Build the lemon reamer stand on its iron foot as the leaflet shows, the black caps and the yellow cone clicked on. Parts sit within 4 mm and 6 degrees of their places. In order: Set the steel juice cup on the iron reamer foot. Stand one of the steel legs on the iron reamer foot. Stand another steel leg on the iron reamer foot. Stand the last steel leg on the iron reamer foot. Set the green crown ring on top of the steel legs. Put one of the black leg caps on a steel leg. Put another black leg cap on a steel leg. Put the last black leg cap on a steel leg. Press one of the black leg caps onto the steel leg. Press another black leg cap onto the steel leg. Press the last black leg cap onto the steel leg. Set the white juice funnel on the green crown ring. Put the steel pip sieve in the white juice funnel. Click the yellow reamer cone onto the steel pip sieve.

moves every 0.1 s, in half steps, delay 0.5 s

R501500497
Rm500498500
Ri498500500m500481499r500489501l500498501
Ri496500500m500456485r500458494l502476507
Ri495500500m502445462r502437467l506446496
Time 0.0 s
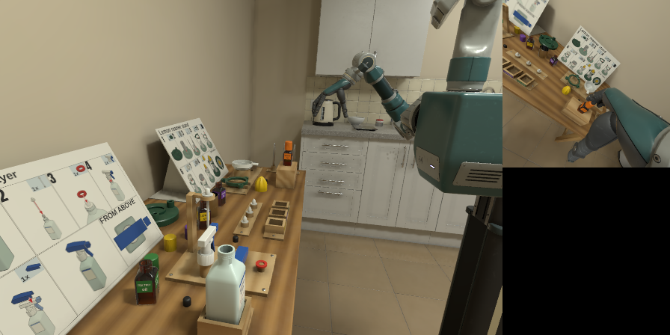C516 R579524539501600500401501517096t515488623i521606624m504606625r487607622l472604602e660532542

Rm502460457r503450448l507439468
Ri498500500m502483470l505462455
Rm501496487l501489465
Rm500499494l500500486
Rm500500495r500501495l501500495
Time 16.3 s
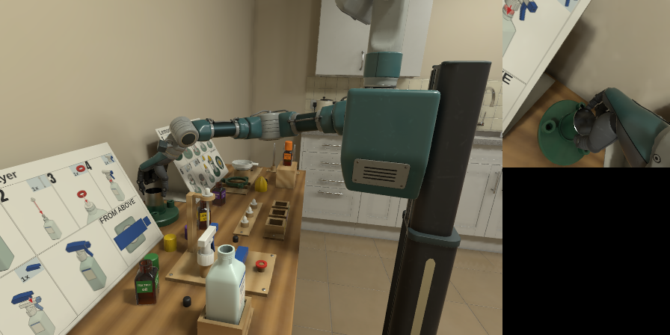C516 R425582465500600499402500519033t515512624i515577625m506545563r490543555l478542551e519533508

Rt500499500i500501500
Rt500498500i500502500
Rt500496500i500504500
Rt500492500i500511500m500499505r500498504l500498504
R502498496t500494500m500498507l500499503
Rm500499507r500498507l501498505
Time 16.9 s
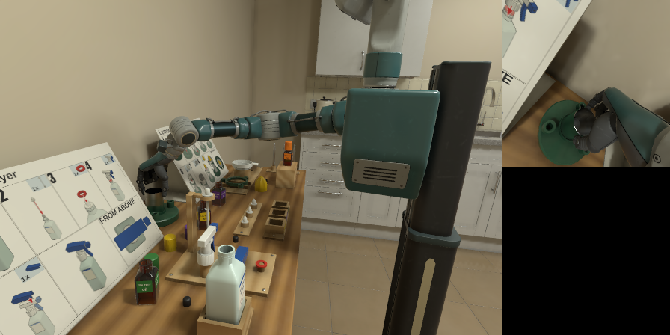C516 R425581464501600499402501519036t515511624i515579625m506545563r490543555l478542551e519533508

R500492497m500500506r500500504l501499502
R502468499r500500502l500500502
R509442505500502500500t500504500i500497500m500500503r500499504l500500504e500470510
R530432527501510502500t500510500i500491500e518464532
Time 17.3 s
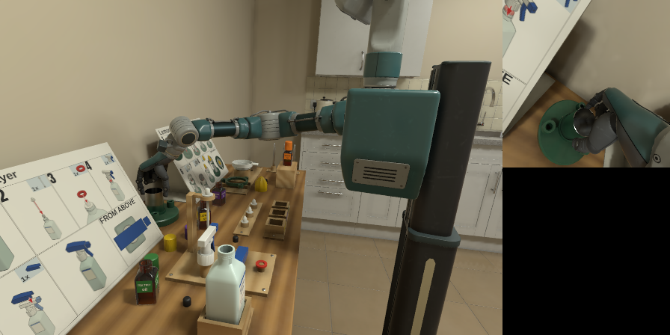C516 R425581465501600499402501519046t515505624i515587626m506544566r490542558l478541553e519533508

R554440554500518500500t500512500i500488500l501499503e536468551
R569454573500522500500t500511500i500488500
R577464579500522500500t500510500i500488500
R578470581500522500500t500509500i500490500
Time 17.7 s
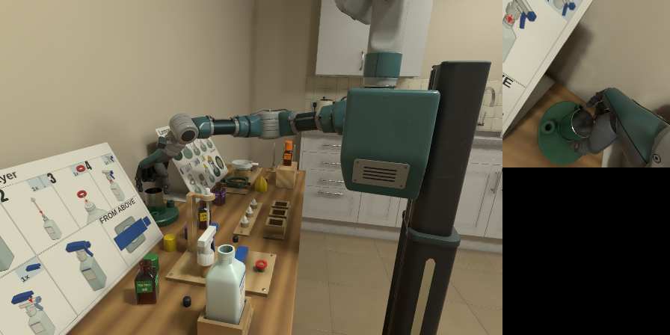C516 R425577465501600499402501519049t515503624i515590625m506543573r490541562l478540556e519532508

R578472581500522497500t500509500i500495500
R579476582500522497500t500499500i500497500e573488552
R579476582500522497500t501504499i501492498m500500499r500501499l500500499e580484551
R579476583500522500500t500502500i500498500m500501500r500501500l500501500e584482548
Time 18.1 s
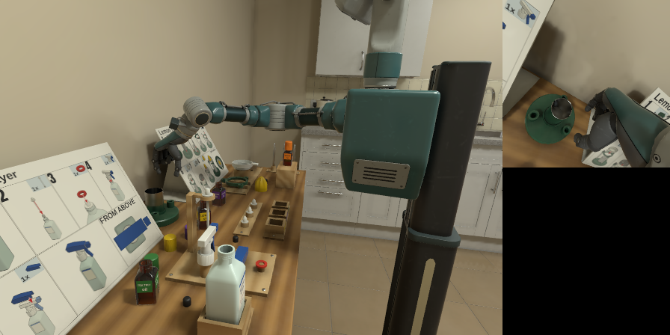C516 R436566476500600500405500531029t515516624i515577625m506543574r490540566l479539560e525526518

R581476581500522500500t500505499i500496499e583490539
R581476581502522499500t500500501i499503501m500500501l500500501e584488535
R579480583500522497500t500503500i500497500l500499500
R579480583499522498500t500500501i500502500
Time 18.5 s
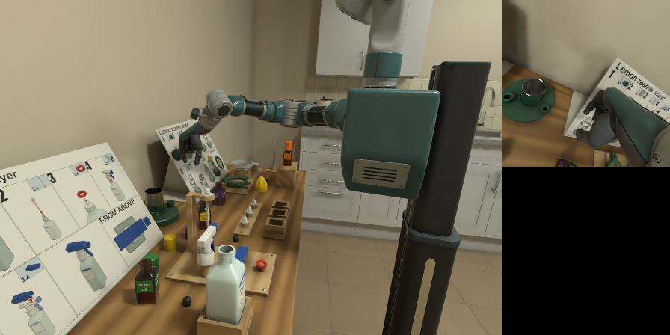C516 R452561494500600500411500545019t515522624i515569626m506543574r490540566l479539560e540524530

R579478583500522500500i500501500
R579482583502522499500t500499500
R578482581502522499500
R579484583500522500500
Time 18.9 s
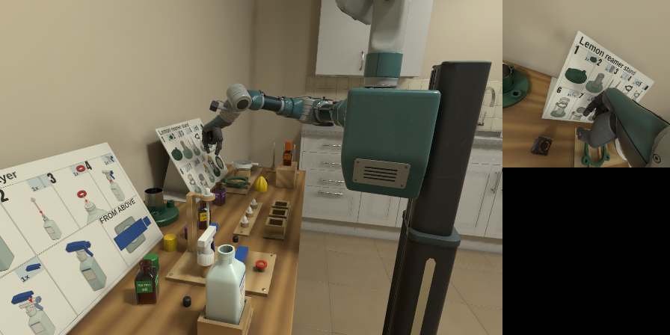C516 R468556511499600500419500558014t515526624i515567625m506543574r490541566l479539560e558521539

R579484583500522500500e588484501
R581484584502522499500
R581484581502522499500
R581488581500522500500
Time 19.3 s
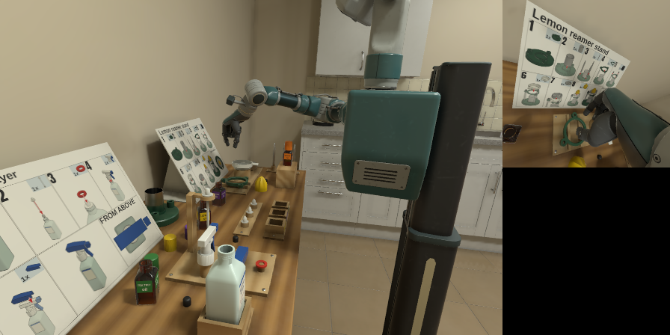C516 R484553529499600500429500570014t515526625i515567625m506543574r490541566l478539560e576520543

R579488583500522500500
R581490584502522499500
R581490584502522499500
R581490584500522500500
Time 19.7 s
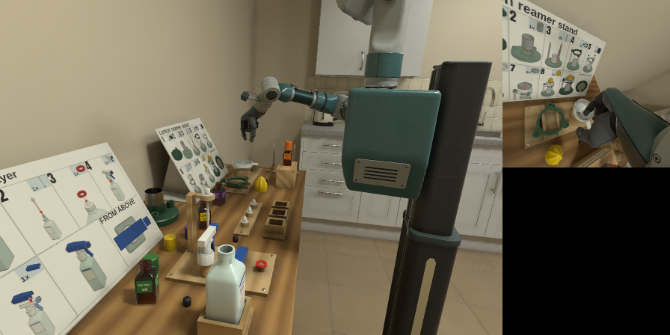C516 R500550546499600500441500580014t515526624i515567625m506543574r490541566l478539560e594517544

R579492583500522500500
R582494583502522499500
R582494583503522500500
R582494583503522500500
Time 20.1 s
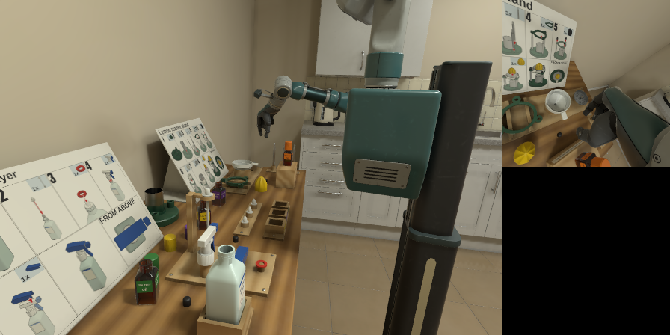C516 R516548564500600500454500589014t515526624i515567625m506543574r490541566l478539560e609516541

R579500583500522500500
R578512581500522500500e519502492
R573528575502522499500e517504492
R557546554503518500500e509500495
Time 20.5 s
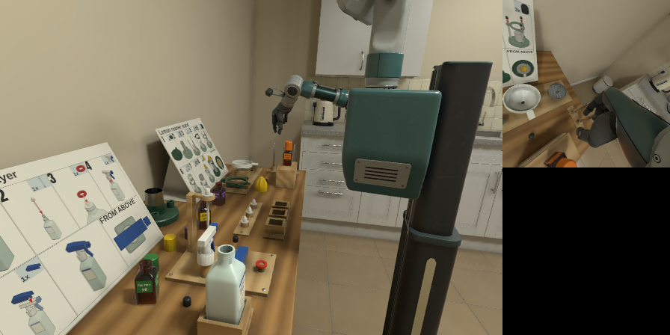C516 R532547582500600500468500595014t515526624i515567625m506543574r490541566l478539560e619514537

R536556532503516500500e507498497
R516548513e503504500
R505530503500506500500e497500500
R500514497e497500503
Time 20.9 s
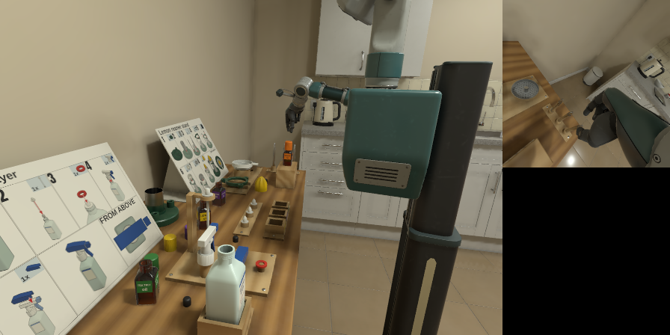C516 R548548599499600499483501599014t515526624i515567625m506543574r490541566l478539560e625514534

hold
hold
R500498497
hold
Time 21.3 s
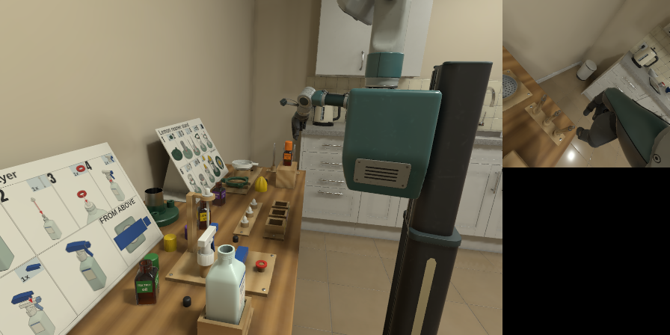C516 R554558606499600500492500600014t515526624i515567625m506543574r490541566l478539560e627514533

hold
R500518487
R499540480
R501554482
R501552492t500503500i500498500
R502542496t500506500i500496500
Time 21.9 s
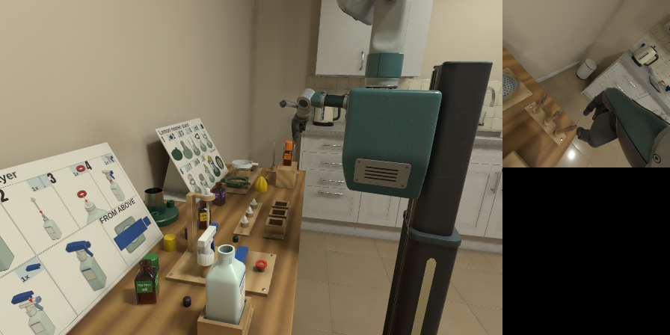C516 R554559606499600500493500600014t515526624i515567625m506543574r490541566l478539560e627514534

R500528497i500496500
R500512497t500505500i500495500
Rt500505500i500495500
Ri500495500
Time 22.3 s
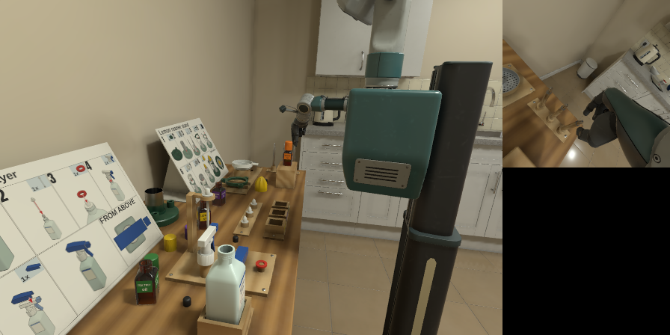C516 R554566603500600500493500600014t515526624i515567625m506543574r490541566l478539560e627514533

Rt500505500i501495500
Rt500503500i500498500
Rt500505498i501495498m500500499r500500499
Rt501509496i502490496m500500497r500500497l501501498
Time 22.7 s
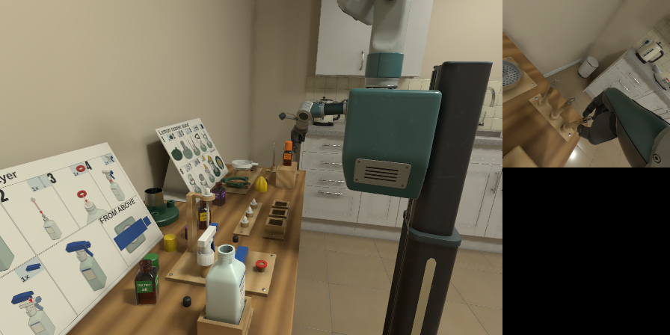C516 R554573603499600500493500600006t515532624i515563625m506543574r490541566l478539560e627514533

Rt501513495i502487495
Rm500500497r500500497l501501497
Rm500500497r500500497
Ri502489496m500500497r500500497l500500498
